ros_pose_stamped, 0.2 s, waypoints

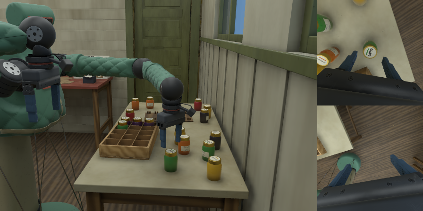R 484 -625 314, 0 0 -100, 0 -100 0, 110. L 808 -324 119, 0 0 -100, -62 -78 0, 70. Base. Camera 893 -1303 526, -13 96 -26, 99 14 0
right_pose: {position: {x: 0.4839, y: -0.6253, z: 0.3137}, orientation: {x: -1.000, y: 0.000, z: 0.001, w: 0.001}}
right_gripper: {position: 0.1100}
left_pose: {position: {x: 0.8078, y: -0.3242, z: 0.1190}, orientation: {x: 0.944, y: -0.330, z: 0.002, w: 0.001}}
left_gripper: {position: 0.0701}
base: {forward: 0.0000, left: 0.0000, turn_left: 0.000}

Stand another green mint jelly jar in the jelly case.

right_pose: {position: {x: 0.4836, y: -0.6251, z: 0.3141}, orientation: {x: -1.000, y: -0.001, z: 0.001, w: 0.001}}
left_pose: {position: {x: 0.8077, y: -0.3250, z: 0.1186}, orientation: {x: 0.945, y: -0.328, z: -0.001, w: -0.002}}
base: {forward: 0.0003, left: -0.0005, turn_left: 0.000}
